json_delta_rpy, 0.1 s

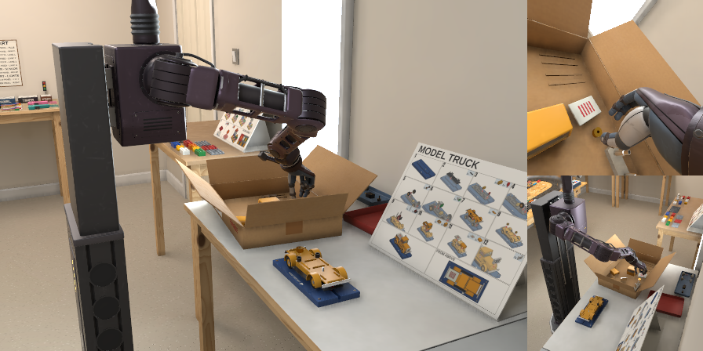R 497 83 69, 0 0 -100, 91 41 0, 30, tips 13 18 105, 20 60 105, 6 61 106, -8 34 55, -18 33 50. Base. Camera -217 -1262 575, 39 88 -28, 91 -41 -1

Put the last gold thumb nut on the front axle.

{"arm": {"position": {"x": -0.1, "y": -0.1, "z": -6.4}}}
